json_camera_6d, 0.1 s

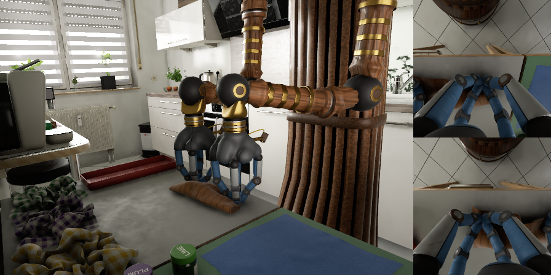R -27 137 886, 5 97 22, -14 23 -96, 3, tips 0 -13 175, 10 -1 174, 0 11 175, -10 -1 174. L 81 158 755, 6 97 22, 99 -2 -16, 2, tips 0 11 177, 10 0 177, 0 -10 177, -10 0 177. Base. Camera 1100, -5 -97 -22
{"right": {"position": [-0.027, 0.137, 0.886], "rotation": [0.988, -0.020, -0.153, -0.144, 0.229, -0.963], "gripper": 0.003, "thumb": [0.000, -0.013, 0.175], "index": [0.010, -0.001, 0.174], "middle": [0.000, 0.011, 0.175], "ring": [-0.010, -0.001, 0.174]}, "left": {"position": [0.081, 0.158, 0.755], "rotation": [0.151, -0.223, 0.963, 0.987, -0.023, -0.160], "gripper": 0.002, "thumb": [0.000, 0.011, 0.177], "index": [0.010, 0.000, 0.177], "middle": [0.000, -0.010, 0.177], "ring": [-0.010, 0.000, 0.177]}, "base": [0.000, 0.000, 0.000]}

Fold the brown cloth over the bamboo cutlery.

{"right": {"position": [-0.027, 0.137, 0.886], "rotation": [0.988, -0.020, -0.153, -0.145, 0.227, -0.963], "gripper": 0.000, "thumb": [0.000, -0.008, 0.173], "index": [0.001, 0.000, 0.169], "middle": [0.000, 0.001, 0.169], "ring": [-0.001, 0.000, 0.169]}, "left": {"position": [0.081, 0.158, 0.755], "rotation": [0.151, -0.222, 0.963, 0.987, -0.023, -0.160], "gripper": 0.000, "thumb": [0.000, 0.012, 0.178], "index": [0.012, 0.000, 0.179], "middle": [0.000, -0.012, 0.179], "ring": [-0.012, 0.000, 0.179]}, "base": [0.000, 0.000, 0.000]}
